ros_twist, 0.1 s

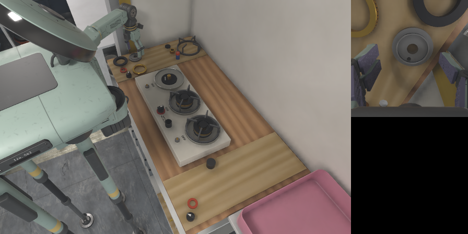R 581 529 865, 0 -1 -100, -28 96 -1, 92. Base. Camera 112 -599 1763, 34 51 -79, 83 -56 -1

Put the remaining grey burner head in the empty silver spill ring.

twist: {linear: {x: -0.006, y: 0.004, z: 0.000}, angular: {x: 0.00, y: 0.00, z: 0.00}}
gripper: {position: 0.092}
cmd_vel: {linear: {x: 0.000, y: 0.000}, angular: {z: 0.00}}
